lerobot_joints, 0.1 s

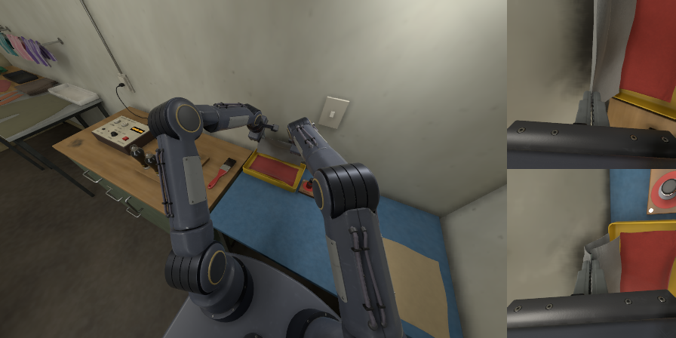R joints -47 69 -29 51 -13 46 131, 667 122 1008, 57 0 -82, -82 0 -57, 2. L joints 16 36 13 79 -38 32 -78, 666 315 1007, 57 0 -82, -82 0 -57, 2. Torso joints 528. Base. Camera 43 38 1539, 58 31 -76, 47 -88 0
{"right_j1.pos": -47.1, "right_j2.pos": 68.5, "right_j3.pos": -28.6, "right_j4.pos": 51.3, "right_j5.pos": -13.0, "right_j6.pos": 45.8, "right_j7.pos": 131.5, "right_grip.pos": 2, "left_j1.pos": 16.1, "left_j2.pos": 36.1, "left_j3.pos": 12.8, "left_j4.pos": 79.1, "left_j5.pos": -37.9, "left_j6.pos": 32.0, "left_j7.pos": -77.8, "left_grip.pos": 2, "t1.pos": 528.0, "forward.pos": 0.0, "left.pos": 0.0, "turn_left.pos": 0.0}

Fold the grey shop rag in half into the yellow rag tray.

{"right_j1.pos": -46.0, "right_j2.pos": 70.6, "right_j3.pos": -28.6, "right_j4.pos": 50.4, "right_j5.pos": -12.9, "right_j6.pos": 44.1, "right_j7.pos": 131.7, "right_grip.pos": 0, "left_j1.pos": 15.9, "left_j2.pos": 38.4, "left_j3.pos": 11.8, "left_j4.pos": 78.6, "left_j5.pos": -38.7, "left_j6.pos": 29.9, "left_j7.pos": -77.0, "left_grip.pos": 0, "t1.pos": 528.0, "forward.pos": 0.0, "left.pos": 0.0, "turn_left.pos": 0.0}
